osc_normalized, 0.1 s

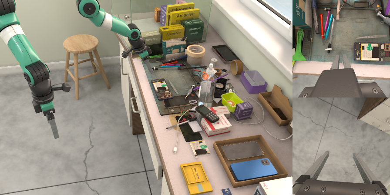R 336 -5 852, 1 2 -100, 98 21 1, 80. L -4 486 797, 1 38 -92, 100 4 2, 12. Base. Camera 1143 98 1616, -73 24 -64, 29 96 2

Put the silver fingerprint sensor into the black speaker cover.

[0.000, 0.000, 0.000, 0.000, 0.000, 0.000, -1.00, 0.003, -0.036, -0.009, -0.080, -0.016, 0.043, 0.71, 0.000, 0.000, 0.000]
